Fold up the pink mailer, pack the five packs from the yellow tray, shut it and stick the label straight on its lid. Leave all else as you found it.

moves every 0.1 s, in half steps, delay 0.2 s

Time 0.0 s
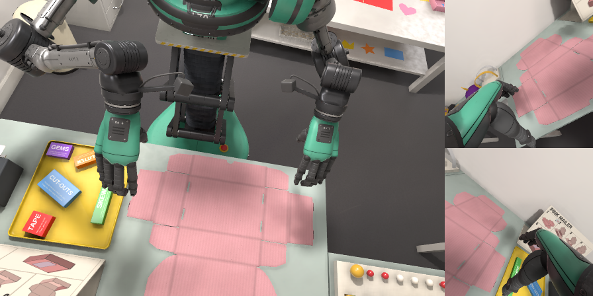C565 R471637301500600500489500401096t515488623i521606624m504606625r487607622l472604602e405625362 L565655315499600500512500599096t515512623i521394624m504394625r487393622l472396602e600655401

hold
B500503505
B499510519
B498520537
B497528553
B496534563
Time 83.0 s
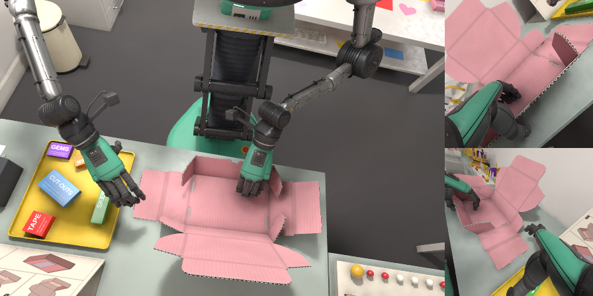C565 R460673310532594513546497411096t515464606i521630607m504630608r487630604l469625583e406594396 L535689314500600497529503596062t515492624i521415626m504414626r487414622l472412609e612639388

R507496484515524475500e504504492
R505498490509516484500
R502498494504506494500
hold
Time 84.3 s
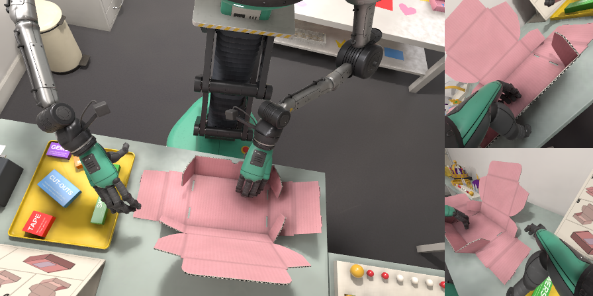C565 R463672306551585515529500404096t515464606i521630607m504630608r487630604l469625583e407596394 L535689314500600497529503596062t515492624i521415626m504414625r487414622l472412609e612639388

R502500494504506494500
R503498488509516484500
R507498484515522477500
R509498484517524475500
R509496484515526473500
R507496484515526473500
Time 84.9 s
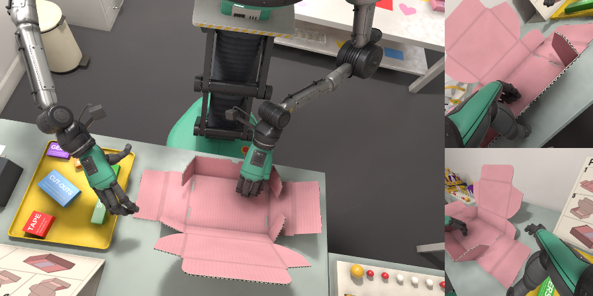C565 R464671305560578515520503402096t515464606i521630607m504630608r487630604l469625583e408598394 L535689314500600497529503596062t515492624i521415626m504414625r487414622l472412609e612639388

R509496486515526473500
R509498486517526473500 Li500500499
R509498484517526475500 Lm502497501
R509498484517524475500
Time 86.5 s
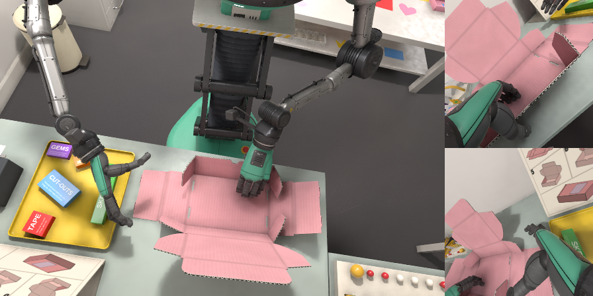C565 R470667296593536495482533407096t515464606i521630607m504630608r487630604l469625583e411605394 L535689314500600497529503596062t515492624i521415626m504414625r487414622l472412609e612639388

R487508487487474519500
R489506485487472519500
R489508485485472521500 Lm499498501
R491506486485472521500
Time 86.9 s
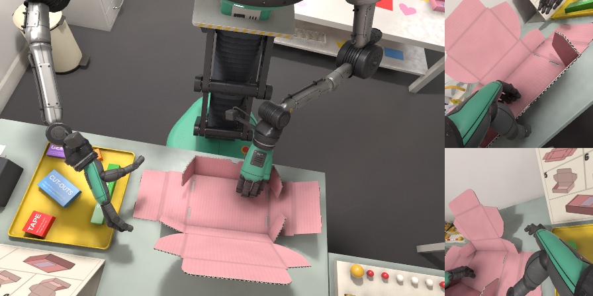C565 R468669294588547506494523403096t515464606i521630607m504630608r487630604l469625583e413606390 L535689314500600497529503596062t515492624i521415626m504414625r487414622l472412609e612639388

R489508487485474519500
R489506487487474519500
R491508486487474519500 Li501500500
R491508486485472521500
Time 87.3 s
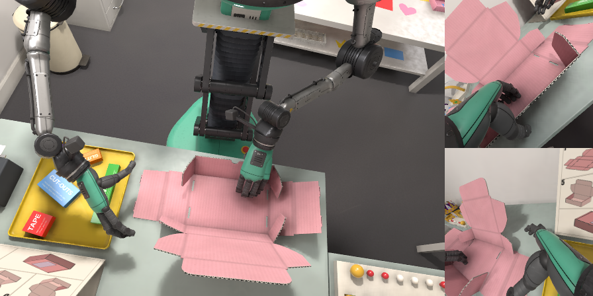C565 R466671292579560516511513401096t515464606i521630607m504630608r487630604l469625583e416607385 L535689314500600497529503596062t515492624i521415625m504414625r487414622l472412609e612639388

R491508488485472521500 Lm500498501
R491506488485472519500 Li501500500
R491506488487474519500
R491508486487474519500
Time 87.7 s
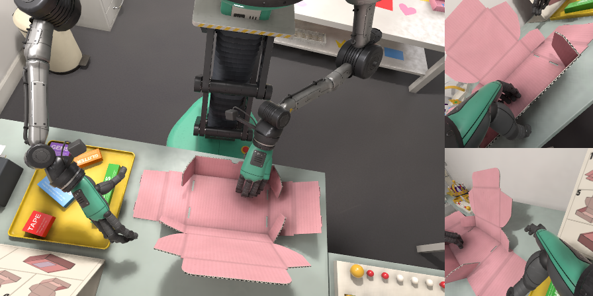C565 R463673290565572524529505404096t515464606i521630607m504630608r487630604l469625583e420608379 L535689314500600497529503596062t515492624i521415625m504414625r487414622l472412609e612639388

R491508488485472521500
R491508488485472521500
R491508488485474521500
R491508488485474519500
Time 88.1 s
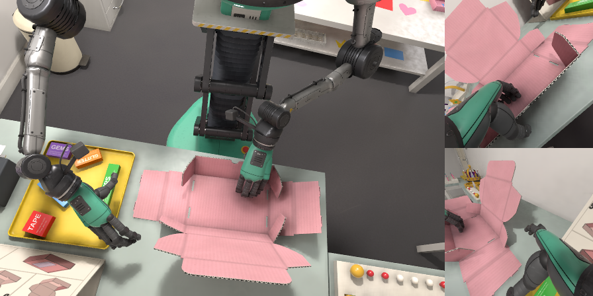C565 R461674288550582527546501411096t515464606i521630607m504630608r487630604l469625583e424607373 L535689314500600497529503596062t515492624i521414625m504414625r487414622l472412609e612639388

R491508488485472519500
R491508488487472519500
R494510490487474521500
R492510490485474521500
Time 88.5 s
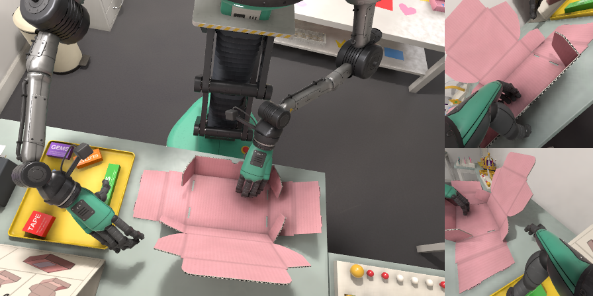C565 R458676286533591526563499422096t515464606i521630607m504630608r487630604l469625583e427607369 L535689314500600497529503596062t515492624i521414625m504414625r487414622l472412609e612639388

R492508490485472519500 Lm500498502
R492508490485472519500
R492508490487472519500
R492510490487474519500 Li500501500
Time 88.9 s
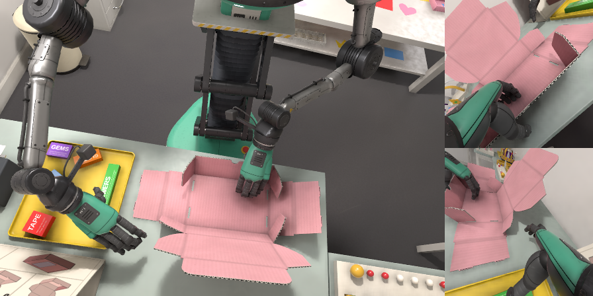C565 R456678284515597521576502436096t515464606i521630607m504630608r487630604l469625583e429606366 L535689314500600497529503596062t515492624i521414625m504414625r487414622l472412609e612639388

R492510490485474519500
R494510490485474519500
R504510492489478517500e505492490 Lm501498502
R518514491493482514500 Li499500500
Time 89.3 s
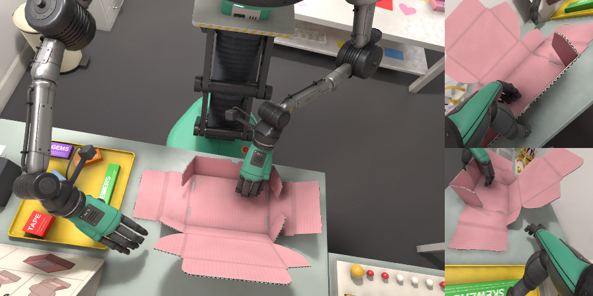C565 R454680282499599512587507451096t515464606i521630607m504630608r487630604l469625583e431605364 L535689314500600497529503596062t515492624i522415625m504415625r487414622l472412609e612639388

R548522490499486512500
R570530493500488510500
R557526515500490504500
R526518545500494500500 Lm500498501
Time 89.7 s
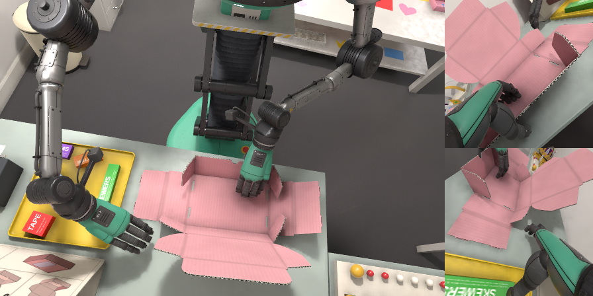C565 R457683280487599505592514463096t515464606i521630607m504630608r487630604l469625583e434604361 L535689314500600497529503596062t515492624i521415625m504415625r487414622l472412609e612639388

R505510564498498494500
R505506570498500492500
R517502565498506490500e443494553
R533500558497512488500i500500499
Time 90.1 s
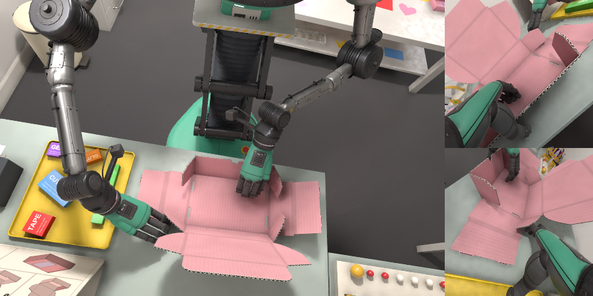C565 R465687287486599504593515467096t515464606i521630607m504630608r487630604l469625583e431606366 L535689314500600497529503596062t515492624i521415625m504415625r487414622l472412609e612639388

R545502550498518490500 Li501500500
R548502542498520492500
R550502532498522492500
R551502523498524492500
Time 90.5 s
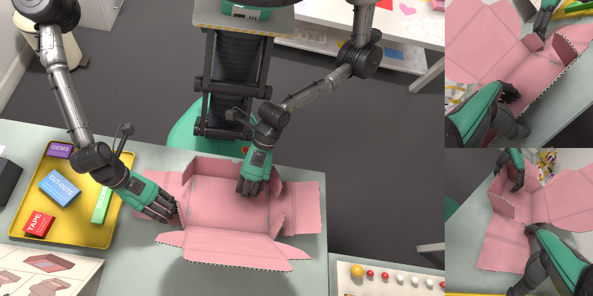C565 R471687299493600503591508460096t515464606i521629607m504630608r487630604l469625583e420605376 L535689314500600497529503596062t515492624i521415625m504415625r487414622l472412609e612639388

R553502519496524494500
R553504517496524496500
R551504512498524496500i501501500
R546504506500524496500 Lm500498502
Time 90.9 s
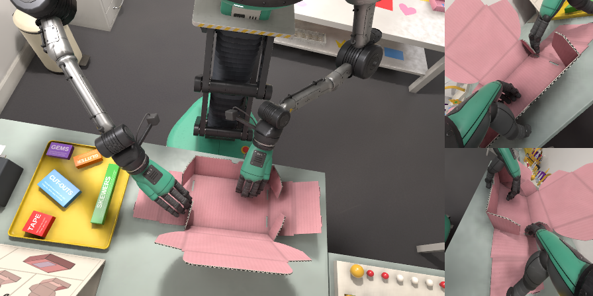C565 R481688305498600501583503445096t515464606i521629607m504630608r487630604l469625583e418606379 L535689314500600497529503596062t515492624i521415625m504415625r487414622l472412609e612639388

R544506500500524498500
R542506496500524500500
R536506494500522500500
R528502495500516500500e514514493
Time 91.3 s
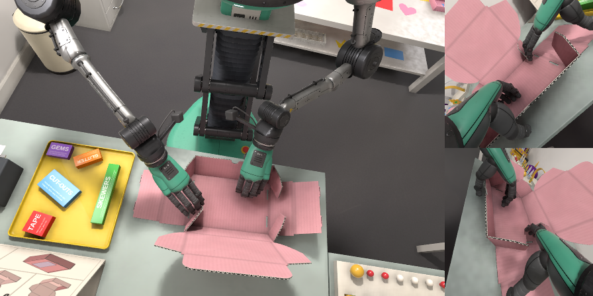C565 R491689307500600500573500431096t515464606i521630607m504630608r487630604l469625583e420609380 L535689314500600497529503596062t515492624i521414625m504415625r487414622l472412609e612639388

R504500498498502500500e500496496
R480496499498488500500
R460496502500476500500
R452496502502472500500
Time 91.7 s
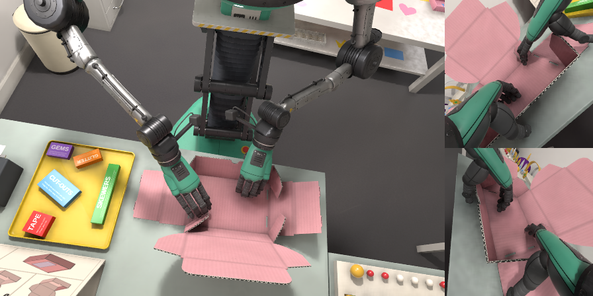C565 R497689306500600500565500424096t515464606i521630607m504630608r487630605l469625583e422611378 L535689314500600497529503596062t515492624i521415625m504415625r487414622l472412609e612639388

R446496497502470502500
R441496487504470504500
R439496479504472506500
R441496479504474506500 Lm501498501
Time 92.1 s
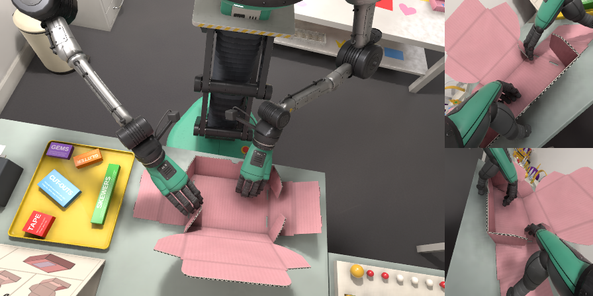C565 R487688306499600500578500437096t515464606i521630607m504630608r487630604l469625583e418605379 L535689314500600497529503596062t515492624i521415625m504415625r487414622l472412609e612639388

R461498486502482502500
R486498493502492500500
hold
Li499500500
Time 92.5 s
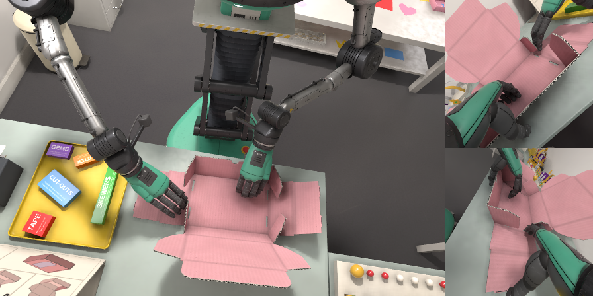C565 R476687303496600501588504452096t515464606i522630607m504630608r487630604l469625583e418604378 L535689314500600497529503596062t515492624i521415625m504415625r487414622l472412609e612639388

hold
R494500500
R464492502498500498500
R430480503498502494500
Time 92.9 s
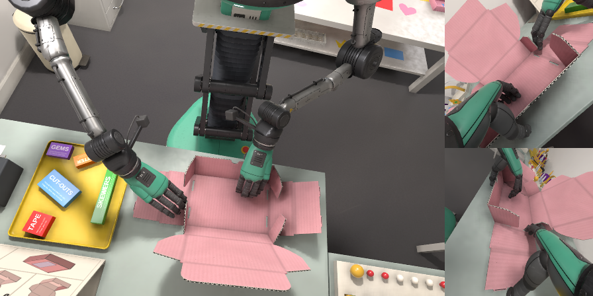C565 R476687303496600502588504452096t515464606i522630607m504630608r487630604l469625583e418604378 L535689314500600497529503596062t515492624i521414625m504414625r487414622l472412609e612639388

R414462504498514494500
R422450502498526494500 Li500501501
R446450495502530494500
R469462490508528492500 Lm500498502
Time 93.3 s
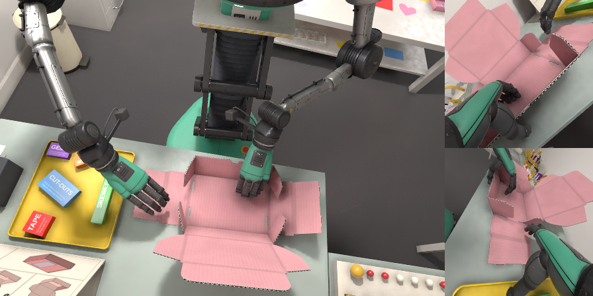C565 R463682304499600500585501447096t515464606i522630607m504630608r487630604l469625583e413601384 L535689314500600497529503596062t515492624i521414625m504415625r487414622l472412609e612639388

R489478487511526487500 Li500501500
R501490484515522483500
R507496484517522479500
R509494482519524477500e509504484
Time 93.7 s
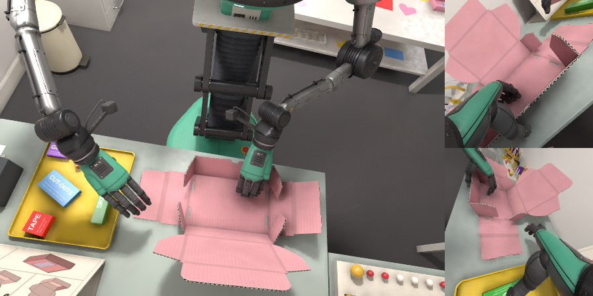C565 R457675302507600505573498431096t515464606i522630607m504630608r487630604l469625583e409596389 L535689314500600497529503596062t515492624i521415626m504415626r487414622l472412609e612639388

R509494484519526475500
R511494481519526475500
R511498483519526475500
R511496483519524477500 Li500501499
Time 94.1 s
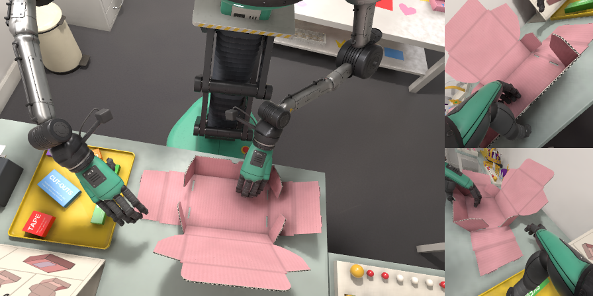C565 R460673299526596515559497420096t515464606i522630607m504630608r487630604l469625583e411598386 L535689314500600497529503596062t515492624i521415626m504415626r487414622l472412609e612639388

R509496484517524477500
R509494484517526475500 Lm501497501
R509496484519526475500 Li500499500
R511496485519526475500
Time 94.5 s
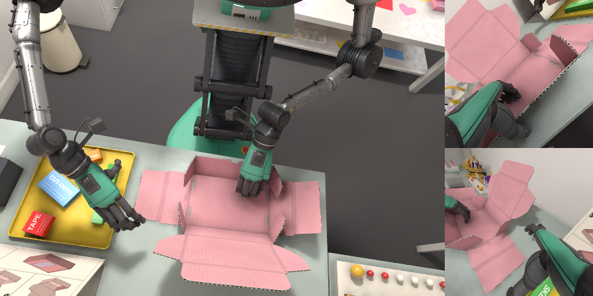C565 R463672296544587520544499410096t515464606i522630607m504630608r487630604l469625583e413600384 L535689314500600497529503596061t515492624i521416625m504415626r487414622l472412609e612639388

R509498486519526477500
R511496485519526477500
R511496483519524475500
R511496485519524475500 Lm500498501
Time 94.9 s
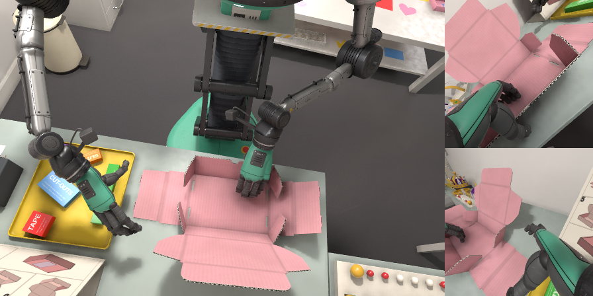C565 R465671294562575521527505404096t515464606i522630607m504630608r487630604l469625583e415603383 L535689314500600497529503596062t515492624i521415625m504414625r487414622l472412609e612639388

R509498486519526475500
R511498485517526477500 Li501499501
R511498485517526477500 Lm500498502
R511496487519526475500e500500500
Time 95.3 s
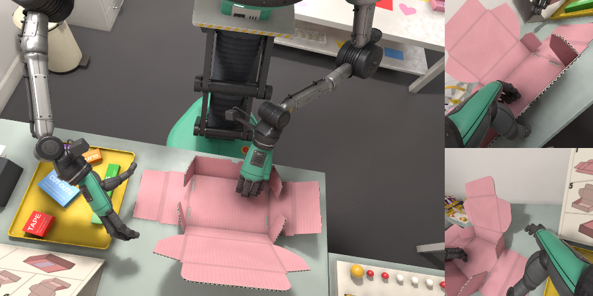C565 R468669291578560518511515402096t515464606i522630607m504630608r487630604l469625583e416605382 L535689314500600497529503596062t515492624i521415625m504414625r487414622l472412609e612639388

R511496487519526475500e500502500
R509498488519524477500
R509500490515520481500 Li501498500
R505498490509514486500e504516508
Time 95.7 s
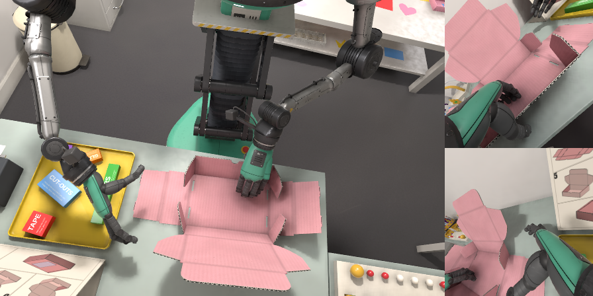C565 R471668288589544509497527404096t515464606i522630607m504630608r487630604l469625583e417606382 L535689314500600497529503596062t515492624i521415626m504414626r487414622l472412609e612639388

R504500496506508492500e504514508
R502502498 Lm500498501
hold
Li500499500
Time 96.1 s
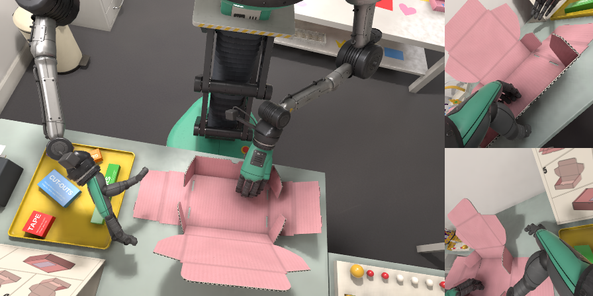C565 R472667286593535504491534406096t515464606i522630607m504630608r487630604l469625583e417609384 L535689314500600497529503596062t515492624i522415626m504414625r487414622l472412609e612639388

Lt501492500
Lt503477500
Lt503474501
Lt502475499
Lt502472495
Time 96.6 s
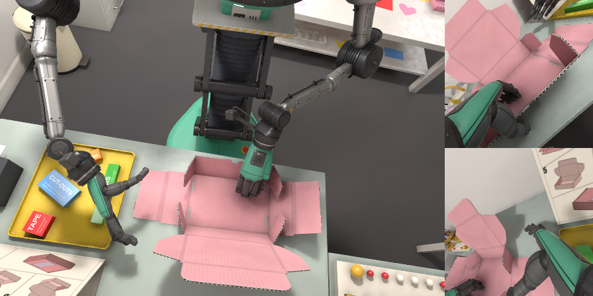C565 R473667286593535504491534406096t515464606i522630607m504630608r487630604l469625583e418609384 L535689314500600497529503596055t516484625i521414626m504414625r487414622l472412609e612639388

Lt502468489m500499501
Lt503466485
Lt502471486i500502500m500502501
Lt500481490i500504500m500508501
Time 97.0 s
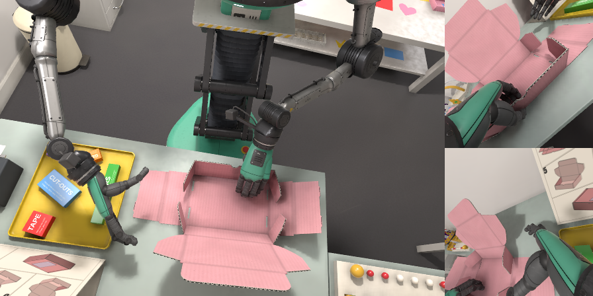C565 R473667286593535504491534406096t515464606i522630607m504630608r487630604l469625583e418609384 L535689314500600497529503596030t518457624i521412626m504412625r487414622l472412609e612639389

hold
hold
Ri504507496m500495508r497500503
Ri505508494m500496506r496501502
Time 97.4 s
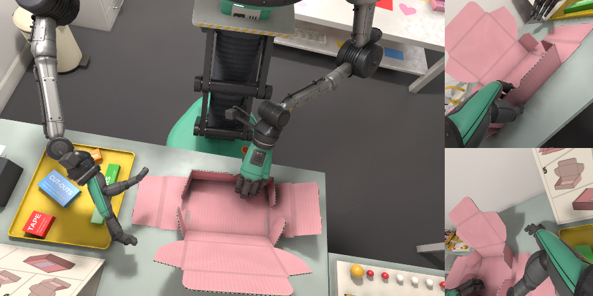C565 R472667286593535504491534406096t515464606i522630607m504630608r487630604l469625583e417609384 L535689314499600497529503596024t518447621i521412625m503406625r487414622l472412609e612639389

Ri504508494m500499505r497502501
Ri502507494m500505500r499504498
Rm500506499r499505498
Ri500503497m500506498r499505497
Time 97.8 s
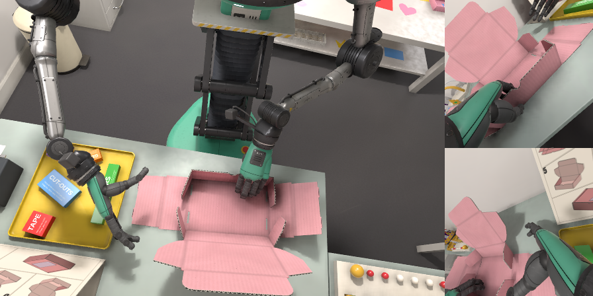C565 R472667286593535504491534406096t515464606i526639601m504628614r484632606l469625583e417609384 L535689314499600496529504596024t518448621i521412625m503406625r487414622l472412609e612639389

Ri500501499m500506498r499505497
Rm500506498r500505496
Rm500505498r500504497
Rm500505498r500504497
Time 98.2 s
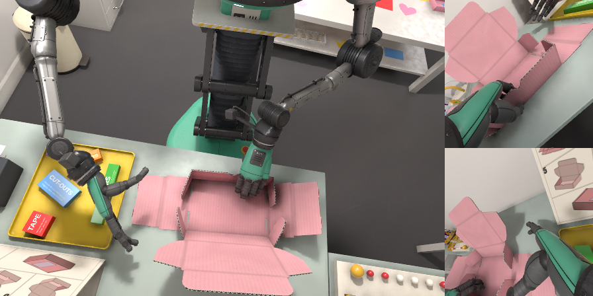C565 R473667286593535504491534406096t515464606i527643597m504637612r483639602l469625583e417609384 L535689314499600496529504596024t518448621i521412625m503406625r487414622l472412609e612639389

Rm500505498r500503497
Rm500505497r500502498
R504502498m500505497
R522514501500496500500m500505496
R546528504500492498500m500505497
